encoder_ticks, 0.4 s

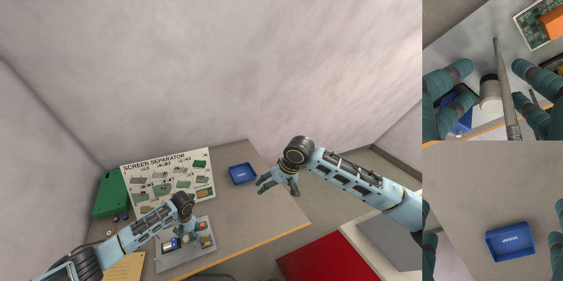R joints 46 61 -55 116 70 -94 -43, 418 -259 267, 0 0 -100, 0 100 0, 112, tips 19 -66 131, 19 66 131, -19 66 131, -19 -66 131. L joints 16 23 -54 90 36 -89 122, 316 106 39, -21 -1 -98, -27 -96 7, 34, tips 19 25 131, 19 -25 131, -19 -25 131, -19 25 131. Torso joints 935. Base. Head 0 43. Camera 136 -1 791, 73 0 -68, 0 -100 0
2566,2741,1424,3364,2840,981,1564,112,19,-66,131,19,66,131,-19,66,131,-19,-66,131,2225,2313,1432,3070,2458,1037,3433,34,19,25,131,19,-25,131,-19,-25,131,-19,25,131,935,0,0,2048,2048,2538

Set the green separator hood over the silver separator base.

2566,2741,1424,3364,2840,981,1564,112,19,-66,131,19,66,131,-19,66,131,-19,-66,131,2229,2340,1457,3179,2481,949,3467,34,19,25,131,19,-25,131,-19,-25,131,-19,26,131,935,0,0,2048,2048,2538
